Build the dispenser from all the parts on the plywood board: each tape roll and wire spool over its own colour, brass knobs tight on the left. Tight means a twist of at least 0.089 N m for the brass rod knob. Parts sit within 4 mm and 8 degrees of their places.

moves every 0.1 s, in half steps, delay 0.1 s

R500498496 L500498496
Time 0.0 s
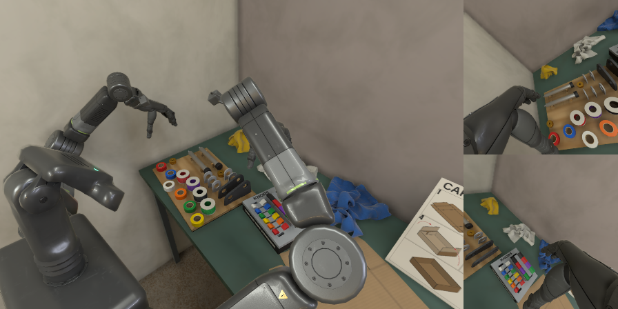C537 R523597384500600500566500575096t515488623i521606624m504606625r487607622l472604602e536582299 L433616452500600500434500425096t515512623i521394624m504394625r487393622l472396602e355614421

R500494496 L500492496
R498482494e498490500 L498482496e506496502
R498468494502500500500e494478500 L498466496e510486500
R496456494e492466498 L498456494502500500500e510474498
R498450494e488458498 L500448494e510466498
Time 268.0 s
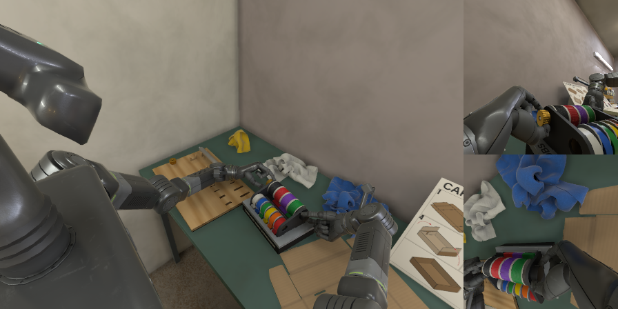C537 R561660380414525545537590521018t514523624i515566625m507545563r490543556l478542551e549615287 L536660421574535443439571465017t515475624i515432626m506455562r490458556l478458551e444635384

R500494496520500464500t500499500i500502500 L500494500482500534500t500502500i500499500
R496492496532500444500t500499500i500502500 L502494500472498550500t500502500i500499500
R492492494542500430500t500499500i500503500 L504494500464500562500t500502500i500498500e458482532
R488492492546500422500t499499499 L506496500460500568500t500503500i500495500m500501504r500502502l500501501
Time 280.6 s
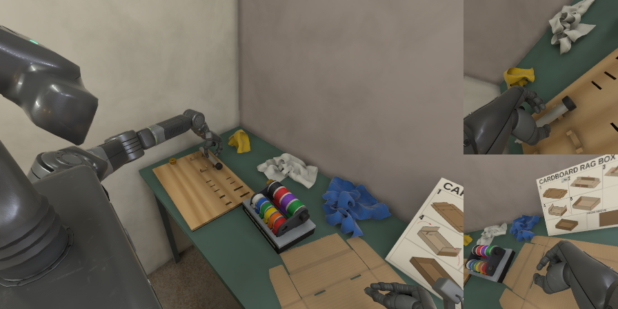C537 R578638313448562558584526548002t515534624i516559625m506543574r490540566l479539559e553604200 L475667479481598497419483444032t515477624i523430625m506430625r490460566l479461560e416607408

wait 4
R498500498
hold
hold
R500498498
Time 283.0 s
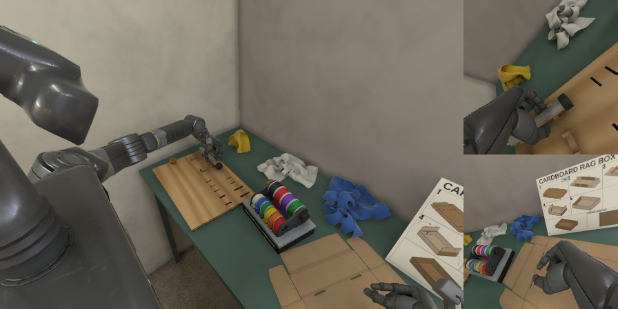C537 R578638313448562558584526548003t515534624i516560626m506544575r490540566l479539559e553604200 L475674479481598497419483444026t515473624i524432625m506433625r490460566l479461560e418609407

Lt500496500i500504500m500505500
Lt500496500m500505500
Lt500499500i500504500m500505500
Lt500501500i500504500m500500499
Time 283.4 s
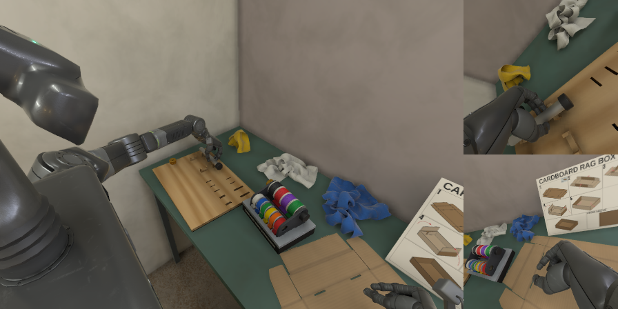C537 R578638313448562558584526548003t515534624i516560626m506544575r490540566l479539559e553604200 L475674479481598497419483444020t515471625i524435625m506436626r490460566l479461560e418609407

Li500504500
Lt500493498i500501499m500505498l500500499
Lt502481495i499507498m500511497r500500497l500500498
Lt503472490i498512496m499515495l501500497
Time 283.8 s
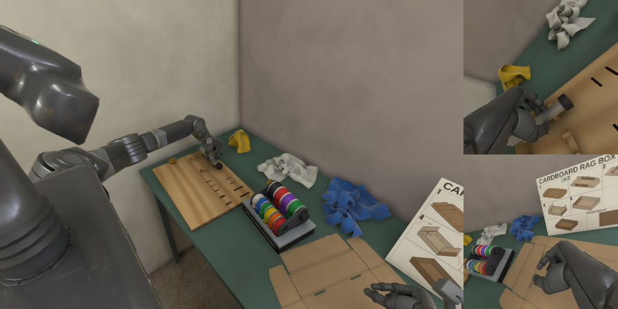C537 R578638313448562558584526548003t515534624i516560626m506544575r490540566l479539559e553604200 L475674479481598497419483444018t515470624i524437625m506437625r490460566l479461559e418609407

Lt503471489i498514495m499516493r500500497
L500484498r500500497l501499497
L500460498m499517492r500500497
L500422496502500498500r500500497l500500498
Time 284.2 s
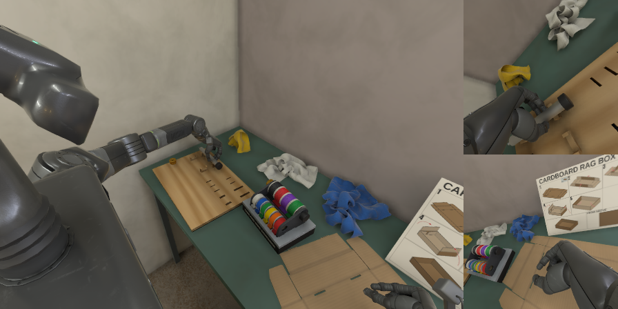C537 R578638313448562558584526548003t515534624i516560626m506544575r490540566l479539559e553604200 L475671479481598497419482444016t515469624i524438625m506438626r490460562l479460556e417608408

L502386492502502496500t503471488r500500497l500500498
L514370474504502496500e456456512
L530376448504502494500r500499497l500499498
L550400416504502494500
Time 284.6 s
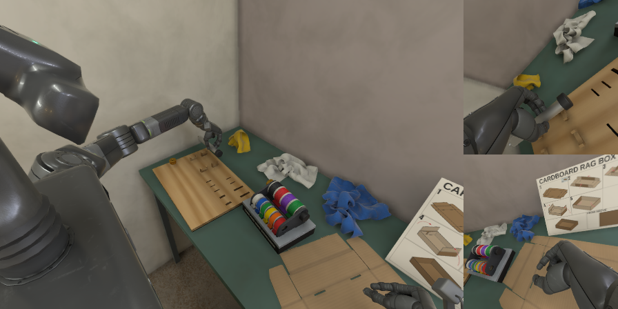C537 R578638313448562558584526548003t515534624i516560626m506544575r490540566l479539559e553604200 L478649474484599500418486444016t515469624i524438625m506438626r491460559l479460553e409601410

L564430392504502494500
L574456376504502494500r499499499l500499498
L578470370504502492500
L580478368502502492500
